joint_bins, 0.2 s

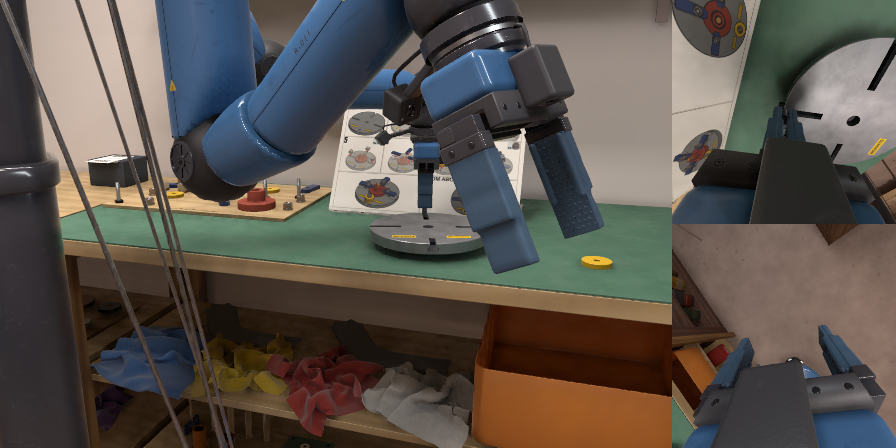R joints 72 -4 135 0 -104 0, 197 -576 224, 14 -43 -89, -95 -31 0, 94. L joints -10 34 54 0 -88 -26, 625 124 58, 1 0 -100, -57 -82 0, 8. Torso joints 801. Base. Camera -117 -852 337, 46 85 -26, 88 -48 -1

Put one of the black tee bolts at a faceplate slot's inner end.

128 128 128 128 128 128 255 123 124 135 128 125 133 1 128 128 128 128
